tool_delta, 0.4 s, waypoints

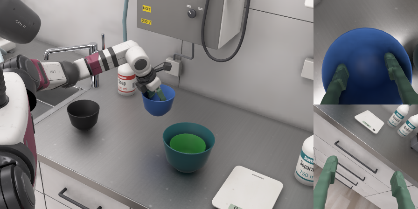R 188 809 494, 31 50 81, 95 -23 -22, 100. L 35 789 1261, 36 89 29, 62 0 -78, 70. Camera 1901, 2 54 84, 100 -4 0

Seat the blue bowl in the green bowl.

R500500500 L507589458493499514503
